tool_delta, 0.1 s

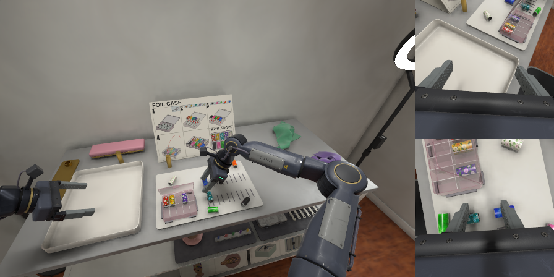R -12 592 466, -50 87 -7, -12 1 99, 54. L -389 500 335, 60 64 47, 62 0 -78, 110. Base. Camera 1415, 0 61 79, 100 0 0

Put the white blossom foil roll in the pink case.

R533539504492490515500 L500500500500500500500 B500500500
